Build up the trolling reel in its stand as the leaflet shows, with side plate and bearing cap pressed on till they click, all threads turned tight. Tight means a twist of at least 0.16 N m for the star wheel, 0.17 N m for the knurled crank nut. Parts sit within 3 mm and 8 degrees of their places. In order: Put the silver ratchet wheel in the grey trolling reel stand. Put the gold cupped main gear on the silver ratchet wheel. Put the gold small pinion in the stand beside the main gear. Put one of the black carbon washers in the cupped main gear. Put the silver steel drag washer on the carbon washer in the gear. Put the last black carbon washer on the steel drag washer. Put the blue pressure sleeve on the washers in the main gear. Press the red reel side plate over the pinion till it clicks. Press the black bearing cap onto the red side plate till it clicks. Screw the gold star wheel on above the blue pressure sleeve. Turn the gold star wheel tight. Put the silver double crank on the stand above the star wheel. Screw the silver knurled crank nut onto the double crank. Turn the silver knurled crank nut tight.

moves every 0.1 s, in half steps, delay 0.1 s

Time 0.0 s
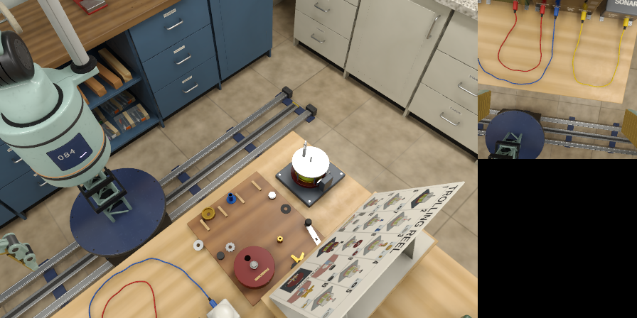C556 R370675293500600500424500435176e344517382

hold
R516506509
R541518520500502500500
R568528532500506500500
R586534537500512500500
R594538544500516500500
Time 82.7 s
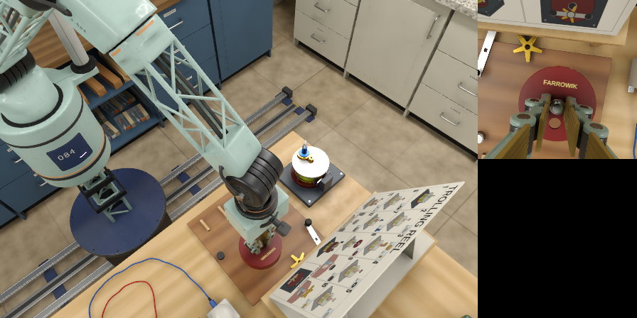C556 R504727342500600499422500437021e432559387

R555454583502498500500
R555460585
R555466585
R555466587
R557468589
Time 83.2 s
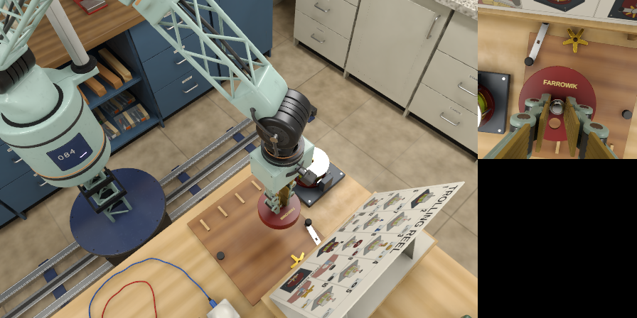C556 R519716365499600499423499436021e436556403

R557470589
R557474589
R557474589
R555478587
R553480585504498500500
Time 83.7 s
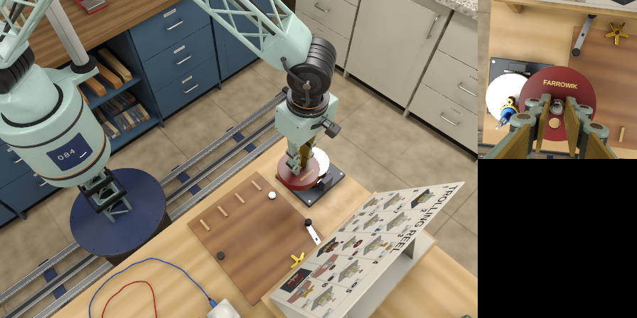C556 R532709387499600499423499436021e441556415

R548484573
R539490558502500498500
R524504539
R513518521
R506534506
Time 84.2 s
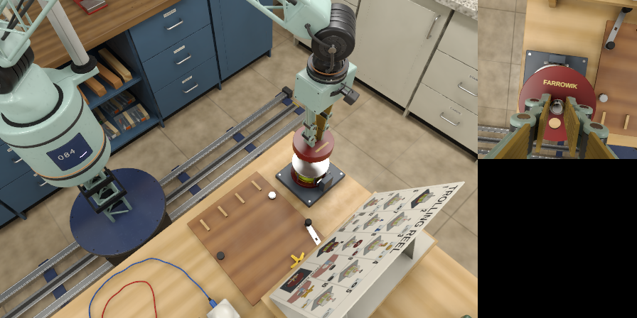C556 R543706405499600500423499436021e446559425

R502540502
R500532500
R500520500
R500510500
R500506500
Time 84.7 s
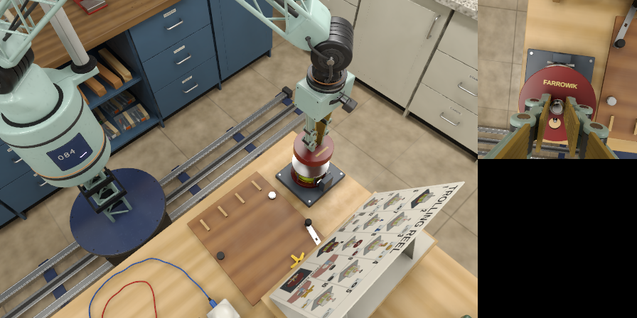C556 R544714406499600501423500436021e449562425

hold
hold
R498508500
R498516500
R500522500
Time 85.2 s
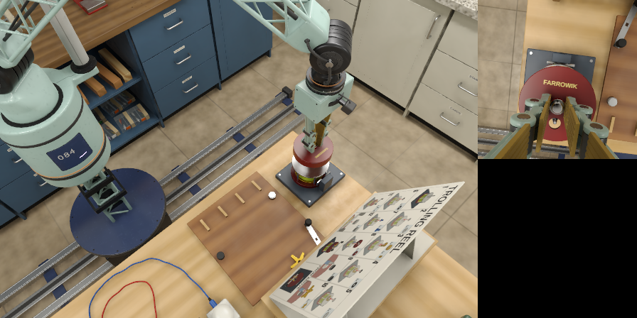C556 R543716406499600500423500436021e449563425

R500524500
R500526500
R500526500
R500522500
R500518500
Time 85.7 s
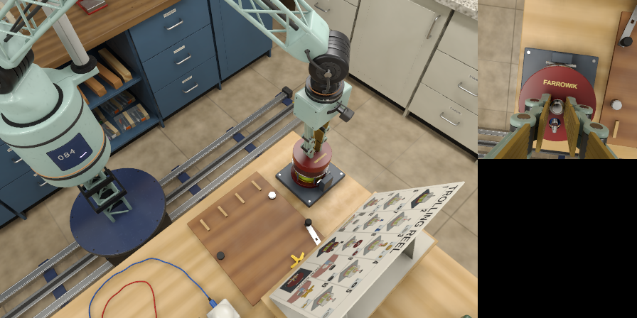C556 R543723406499600501423500436021e452566424

R500510500
hold
hold
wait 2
R500512500
R500524500
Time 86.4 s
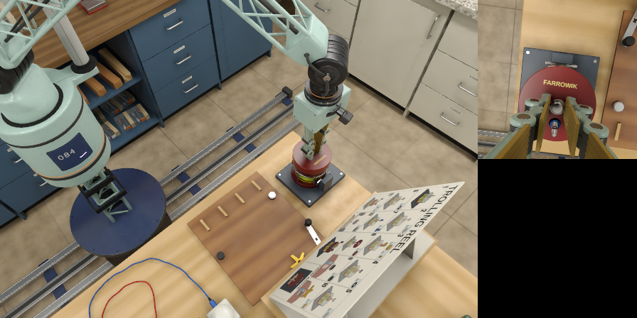C556 R543724406500600500423500436021e452567424

R500528500
R500520500
R500516500
R500522500
R500528500
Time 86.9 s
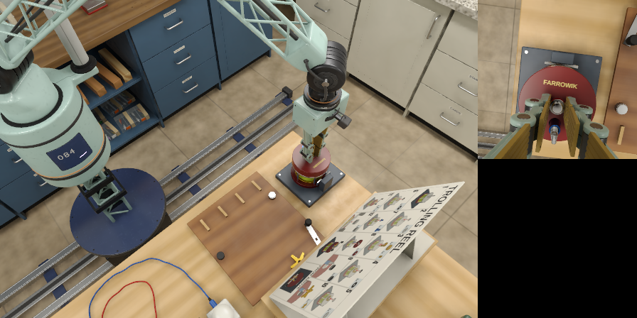C556 R543729406500600500423500436021e454570424

R500534500
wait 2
R500528498
R500520498
R500514498
R500508500
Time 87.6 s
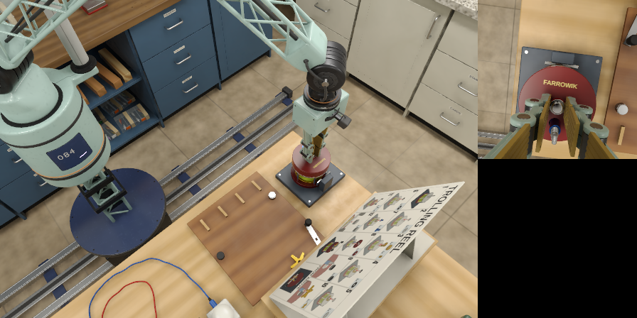C556 R543729406500600500423500436021e454570424

R500502500
R500496498
R500494498
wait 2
R500494500500500502510
R500494500500500502508
